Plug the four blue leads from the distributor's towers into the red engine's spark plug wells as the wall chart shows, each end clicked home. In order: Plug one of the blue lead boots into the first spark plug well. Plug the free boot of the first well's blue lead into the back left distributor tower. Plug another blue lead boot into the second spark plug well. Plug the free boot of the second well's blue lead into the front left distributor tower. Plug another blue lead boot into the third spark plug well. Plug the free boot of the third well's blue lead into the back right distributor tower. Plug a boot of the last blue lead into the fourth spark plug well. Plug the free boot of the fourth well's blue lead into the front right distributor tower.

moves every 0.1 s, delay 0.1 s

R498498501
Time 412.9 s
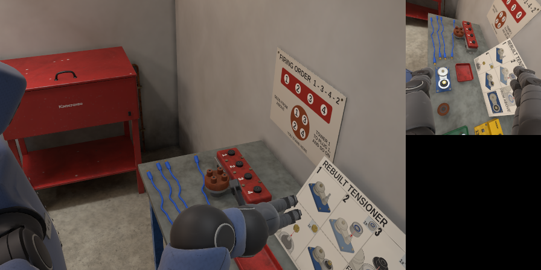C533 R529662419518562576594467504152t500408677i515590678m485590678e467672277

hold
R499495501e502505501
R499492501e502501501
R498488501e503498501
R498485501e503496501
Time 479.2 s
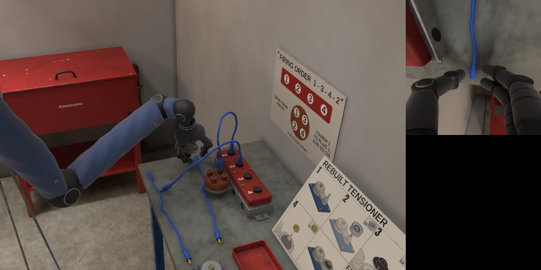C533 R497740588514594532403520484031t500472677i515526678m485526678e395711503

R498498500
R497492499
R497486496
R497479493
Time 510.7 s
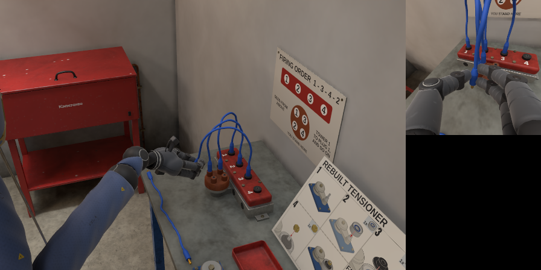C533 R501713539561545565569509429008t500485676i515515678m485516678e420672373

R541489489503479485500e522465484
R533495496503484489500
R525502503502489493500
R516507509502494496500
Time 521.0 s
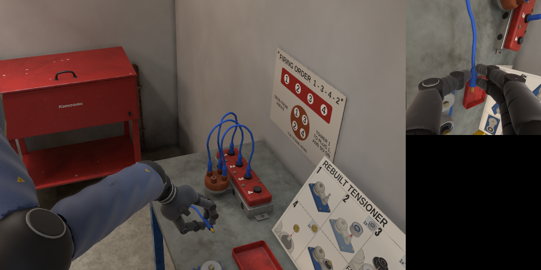C533 R507722482557575532566434537007t500484676i515513678m485515678e439611351

R521485514517492483500
R526483516523492483500
R529484518529493488500e498511502
R528487519534494494500
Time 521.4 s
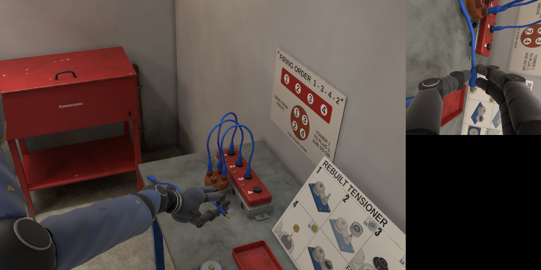C533 R518715489565549558547414519007t500484676i515513678m485515678e436614349

R527491522536496500500
R524497522536498505500
R522499523535500509500
R521500524533501513500
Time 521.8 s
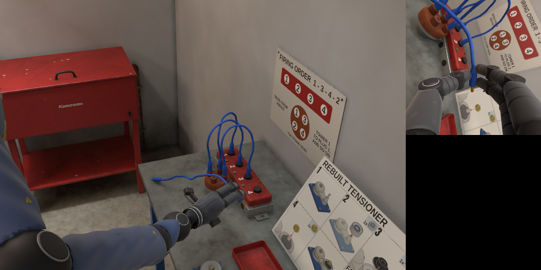C533 R529712499561517577553419476007t500484676i515513678m485515678e438628356

R520501525531501518500e508541527
R519500526529501521500e508535526
R518501527527502523500e506534526
R517502528525503525500e504533525
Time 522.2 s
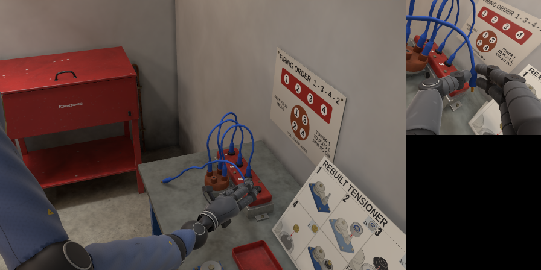C533 R538713509560501580572455447007t500484676i515513678m485515678e442643367

R516504528522504525500e503530524
R515505528518505524500e503526523
R512505526512505517500e504521521
R509504521
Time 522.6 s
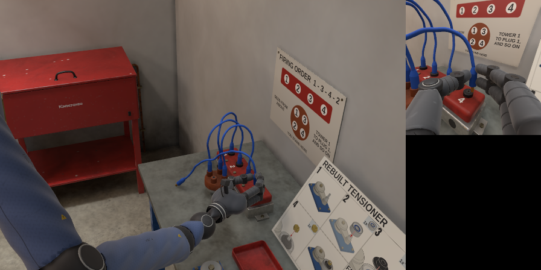C533 R546716521564499577577496436007t500484676i515513678m485515678e443654377

R505501513501502502500
R501499504
hold
hold
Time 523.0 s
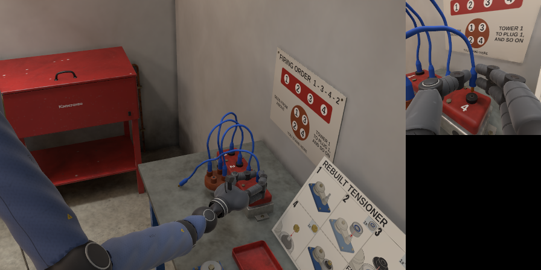C533 R547716524566500576576498434007t500484676i515513678m485515678e444657379

R499503501
R500508501499500501500
R499509501
R499506501500500501500
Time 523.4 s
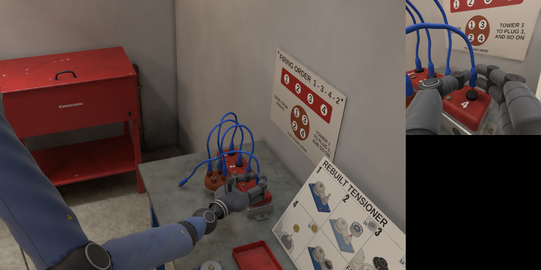C533 R548719524566501576576498435007t500484676i515513678m485515678e444658380

R498505500
R499505500
hold
hold
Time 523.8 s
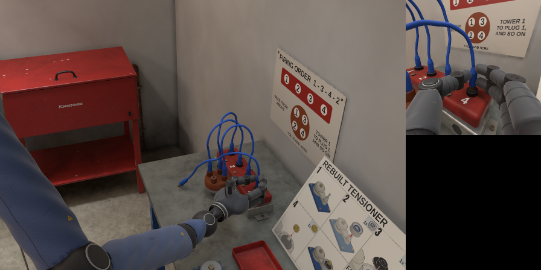C533 R548721524565501576576499435007t500484676i515513678m485515678e444659381

hold
hold
hold
R498499500t500509496i500494497m500492497
